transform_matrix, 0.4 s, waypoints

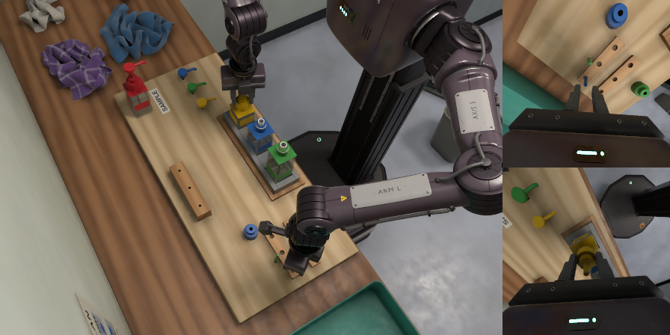R 378 -96 152, 0 0 -100, -91 41 0, 36. L 484 351 115, 0 -1 -100, -79 -61 0, 22. Base. Camera 770 558 1168, -26 -40 -88, -86 50 3
right matrix: -0.408 -0.913 -0.004 0.378 -0.913 0.408 0.003 -0.096 -0.001 0.005 -1.000 0.152; gripper: 0.036
left matrix: 0.610 -0.793 -0.002 0.484 -0.793 -0.610 -0.005 0.351 0.003 0.005 -1.000 0.115; gripper: 0.022
base: 0.000 0.000 0.000

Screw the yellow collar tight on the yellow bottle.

right matrix: -0.959 -0.283 0.000 0.378 -0.283 0.959 -0.003 -0.096 0.001 -0.003 -1.000 0.151; gripper: 0.030
